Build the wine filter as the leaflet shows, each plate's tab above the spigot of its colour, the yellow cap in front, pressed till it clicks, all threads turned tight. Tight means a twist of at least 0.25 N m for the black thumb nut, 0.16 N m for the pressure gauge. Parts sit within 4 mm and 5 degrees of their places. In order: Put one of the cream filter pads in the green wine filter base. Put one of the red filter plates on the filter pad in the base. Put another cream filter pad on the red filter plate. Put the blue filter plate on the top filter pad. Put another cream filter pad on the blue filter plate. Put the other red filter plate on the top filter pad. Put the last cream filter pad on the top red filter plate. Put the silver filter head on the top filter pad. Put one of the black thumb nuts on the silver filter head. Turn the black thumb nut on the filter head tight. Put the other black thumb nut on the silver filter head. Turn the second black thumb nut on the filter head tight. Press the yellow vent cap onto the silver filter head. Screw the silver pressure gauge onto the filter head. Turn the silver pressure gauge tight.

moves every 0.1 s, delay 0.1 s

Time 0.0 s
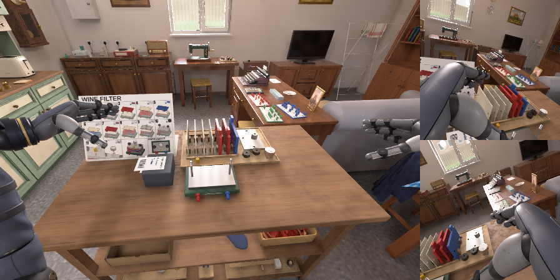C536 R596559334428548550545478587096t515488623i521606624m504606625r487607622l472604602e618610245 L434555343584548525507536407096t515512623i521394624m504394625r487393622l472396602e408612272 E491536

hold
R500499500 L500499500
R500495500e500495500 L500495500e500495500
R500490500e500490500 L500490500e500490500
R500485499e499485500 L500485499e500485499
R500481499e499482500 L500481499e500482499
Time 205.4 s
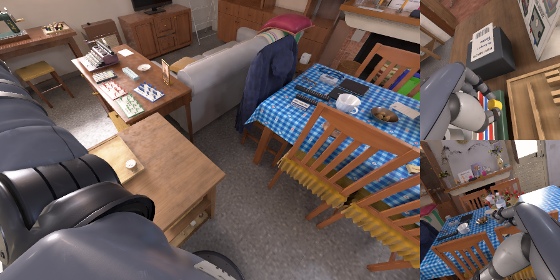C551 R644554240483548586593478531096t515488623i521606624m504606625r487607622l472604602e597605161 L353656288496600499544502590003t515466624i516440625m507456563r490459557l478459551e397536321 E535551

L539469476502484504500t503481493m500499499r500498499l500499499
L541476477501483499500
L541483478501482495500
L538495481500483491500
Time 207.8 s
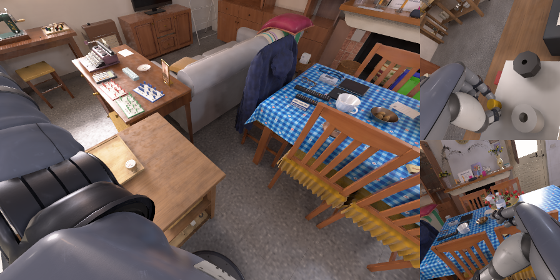C551 R644555240482548586593478531096t515488623i521606624m504606625r487607622l472604602e596605161 L380656274506600496502504600004t516466624i516440625m507455562r490457556l478458551e394533318 E535551

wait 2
L500503501
L500500500
L500498500
L500497500
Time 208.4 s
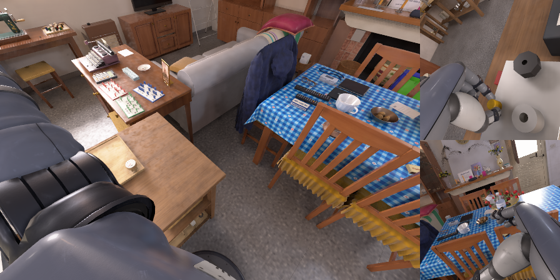C551 R644554240482548586593478531096t515488623i521606624m504606625r487607622l472604602e597605161 L381655274507600496502504600004t516466624i516440625m507455562r490457556l478458551e395533318 E535551

L500497500
hold
hold
L501500500
hold
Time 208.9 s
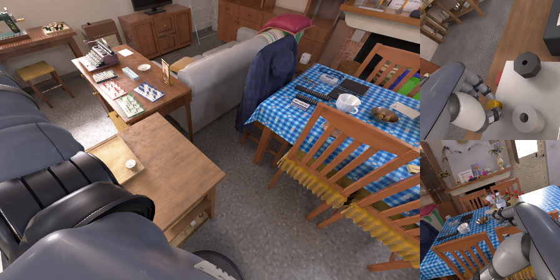C551 R644554240482548586593478531096t515488623i521606624m504606625r487607622l472604602e597605161 L381655274507600496502504600004t516466624i516440625m507455562r490457556l478458551e395533318 E535551

hold
L500499500
L500500500
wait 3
L500499500t500486496i502513496
L500498500t500496499i501504499
L500497500t500501500i500499500
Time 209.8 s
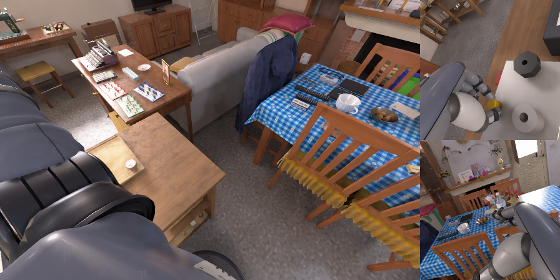C551 R644554240482548586593478531096t515488623i521606624m504606625r487607622l472604602e597605161 L381655274507600496502504600004t515466624i515439625m507455562r490457556l478458551e395532317 E535551

Lt500502500i500498500
Lt500503500i499497500
Lt500505500i499496500m500500501
L500500500t500514500i500487500m500500502r500501502l500501501
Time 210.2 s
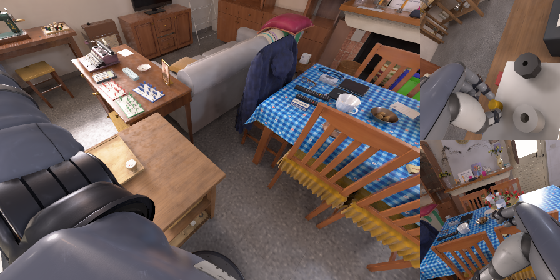C551 R644554240482548586593478531096t515488623i521606624m504606625r487607622l472604602e597605161 L381655274507600496502504600009t515470624i515436625m507455563r490457556l478458551e395532318 E535551

Lt500521500i500480500m500501504r500502506l501502505
Lm499501506r500502504l500502504
Lm499500506r500502507l501502506
Lm499500506
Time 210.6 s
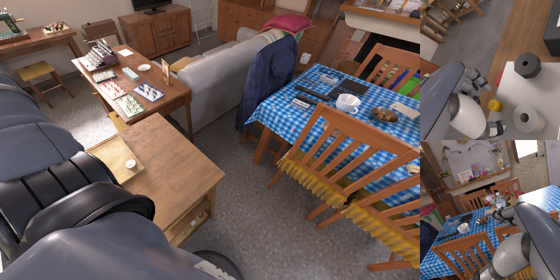C551 R644554240482548586593478531096t515488623i521606624m504606625r487607622l472604602e597605161 L381655274507600496502504600038t515490624i515417625m506456569r490459561l478460555e395532317 E535551

Lm500501505r500501505l501500504
Lm500501504l500500502
hold
hold
hold
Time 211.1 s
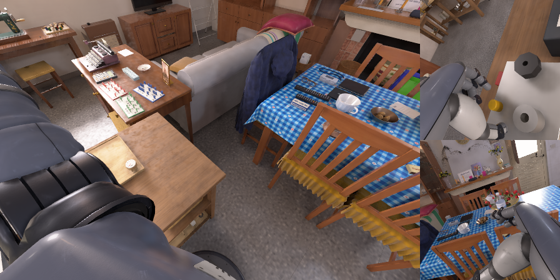C551 R644554240482548586593478531096t515488623i521606624m504606625r487607622l472604602e597605161 L381655274507600496502504600040t515491624i515416625m506456574r490460566l479461559e395532318 E535551

L500497500
L500486500500499500500
L501476503500497501500
L503475511501492505500
L505479520502486508500
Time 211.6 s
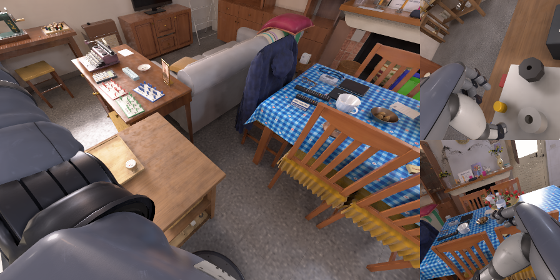C551 R644554240483548586593478531096t515488623i521606624m504606625r487607622l472604602e597605161 L381648275505600496499504600040t515491624i515416625m506456574r490460566l479461559e398524318 E535551

L506485528504484509500
L507492532505484510500
L508497534507485510500
L509500536508485509500
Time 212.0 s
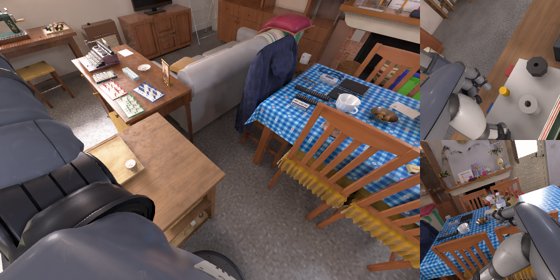C551 R644554240482548586593478531096t515488623i521606624m504606625r487607622l472604602e597605161 L383643288491600502476496597040t515491624i515416625m506456574r490460566l479461559e403517319 E535551

L511502537510484507500
L512503539511484505500
L512505541511484503500
L513508543511484500500
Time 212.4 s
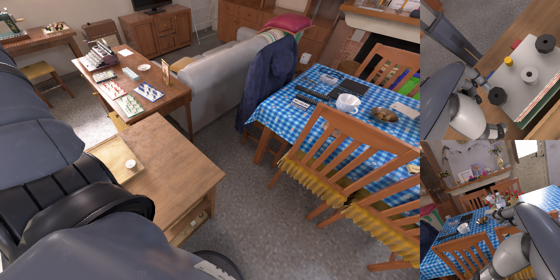C551 R644554240482548586593478531096t515488623i521606624m504606625r487607622l472604602e596605161 L387643304479597513456479587040t515491624i515416625m506456574r490460566l479461559e404515319 E535551

L514510544510484497500
L514511545508484494500
L514512545505483492500
L514513544503483490500
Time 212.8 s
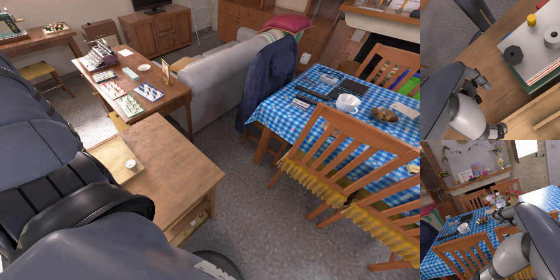C551 R644554240482548586593478531096t515488623i521606624m504606625r487607622l472604602e597605161 L393647324480596519435472571040t515491624i515416625m506456574r490460566l479461559e399520317 E535551

L514515542500484490500
L514516540498484490500
L514518537495484490500
L513519535493485491500
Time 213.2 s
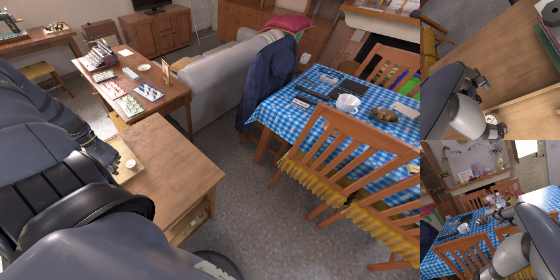C551 R644554240482548586593478531096t515488623i521606624m504606625r487607622l472604602e597605161 L399654341490598514416484552040t515491624i515416625m506456574r490460566l479461559e394535317 E535551

L512522531492485492500
L510523526493485494500
L507522517495487496500
L505518509497491498500
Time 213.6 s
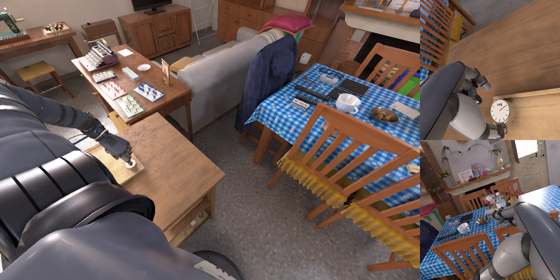C551 R644554240482548586593478531096t515488623i521606624m504606625r487607622l472604602e597605161 L404663353500600502406499534040t515491624i515416625m506456574r490460566l479461559e390558313 E535551

L503511504499495500500
hold
hold
hold
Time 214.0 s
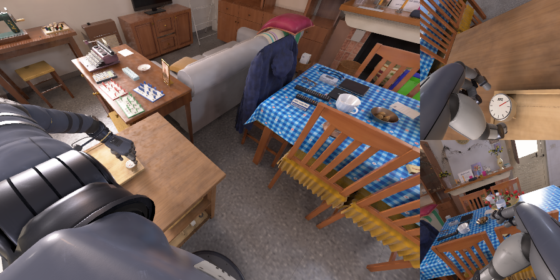C551 R644554240482548586593478531096t515488623i521606624m504606625r487607622l472604602e597605161 L405667355500600500404500528040t515491624i515416625m506456574r490460566l479461559e389562313 E535551

L500507500
L500515500
L501518499
L500516500
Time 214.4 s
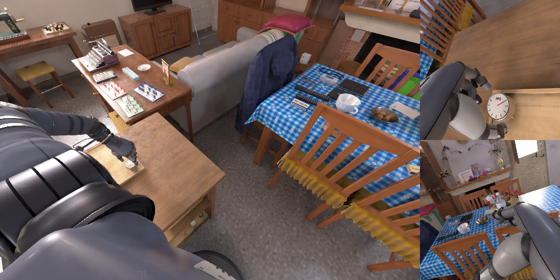C551 R644554240482548586593478531096t515488623i521606624m504606625r487607622l472604602e597605161 L405671354500600500404500528040t515491624i515416625m506456574r490460566l479461559e390568312 E535551

L500510500
hold
hold
Lt500495500i500504500
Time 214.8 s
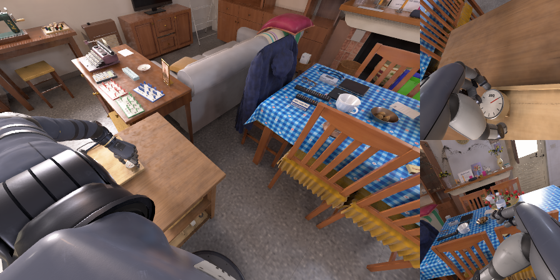C551 R644554240482548586593478531096t515488623i521606624m504606625r487607622l472604602e597605161 L405675354500600500404500528040t515491624i515416625m506456574r490460566l479461559e390571311 E535551

Li500505500
Lt500495500i500505500
Lt500496500i500505500
Lt500496500i500505500
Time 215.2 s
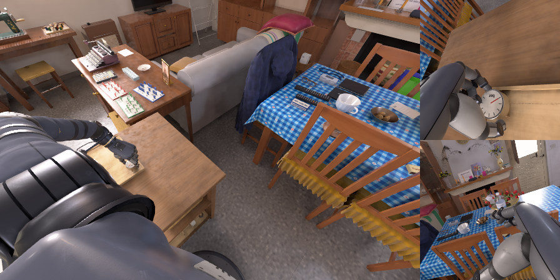C551 R644554240482548586593478531096t515488623i521606624m504606625r487607622l472604602e597605161 L405675354500600500404500528031t515485624i515422625m506456574r490460566l479461559e390571311 E535551

Li500505500
Lt500497500i500500501
Lt500499500i500502500
Lt500492499i501509498m500500498r500499498l500500499
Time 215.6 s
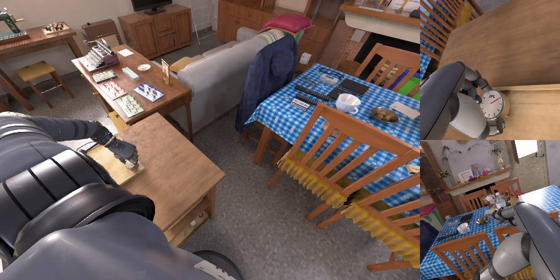C551 R644554240482548586593478531096t515488623i521606624m504606625r487607622l472604602e597605161 L405674354500600500404500528028t515483624i515423626m506456574r490460566l479461559e390571311 E535551

Lt501486498i502516497m500500497r500500497l501500497
Lt501483497i502517496m500500497
Lt501482497m500500497r500500497
Lt501482497i501516497m500500497r500500497l501499498
Lm500500497l501499498
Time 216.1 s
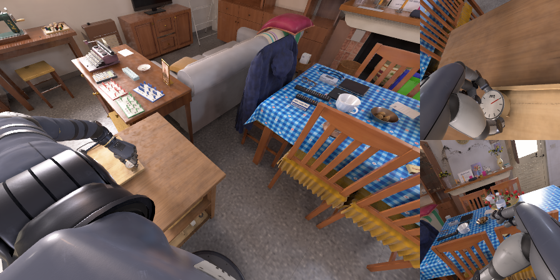C551 R644554240482548586593478531096t515488623i521606624m504606625r487607622l472604602e597605161 L405674354500600500404500528026t515482624i516426625m506456570r490460562l479461556e390571311 E535551

Lm500500497r500500497l500500498
L500498500i502517497m500500497l500500498
L500489500
L499479499501499500500m500500497r500499498l500499498
